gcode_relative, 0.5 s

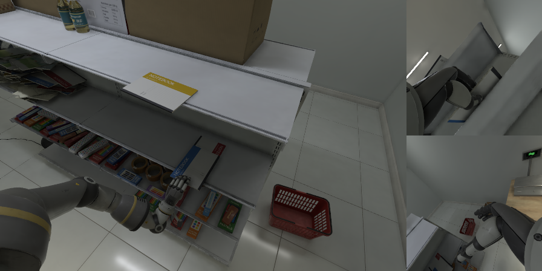R 388 -63 1536, 34 80 -49, 81 -51 -28, 81, tips 13 -10 103, 18 89 104, 3 90 105, -11 90 102, -24 88 86. L 456 438 958, 71 71 0, -15 15 -98, 7, tips 14 -30 103, 18 -51 106, 2 -48 105, -12 -44 102, -23 -46 92. Camera 340 -22 1691, 25 67 -70, 95 -30 5

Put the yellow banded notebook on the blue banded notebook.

T2 G91 G1 X0.0 Y0.0 Z0.0 A0.0 B0.0 C0.0 S26.4
T2 M100 (thumb) -0.1 7.0 1.0
T2 M100 (index) 0.1 -4.3 -0.1
T2 M100 (middle) 1.2 -5.7 0.8
T2 M100 (ring) 0.9 -8.9 0.0
T2 M100 (little) 0.0 -10.8 0.1
